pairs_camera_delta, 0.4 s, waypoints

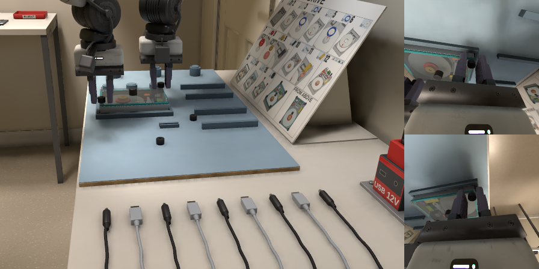R -212 -83 896, -3 92 40, -98 5 -19, 22. L -99 -126 1009, -3 91 40, 98 -5 18, 21. Base. Camera 347, 3 -92 -40

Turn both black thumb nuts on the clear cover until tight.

R: position x=+0 y=+0 z=+0 rotation rx=+0.7 ry=-19.9 rz=-8.6 grip=-1 | L: position x=+1 y=+0 z=-2 rotation rx=+0.7 ry=-20.3 rz=-8.9 | base forward=+0 left=+0 turn_left=+0.0
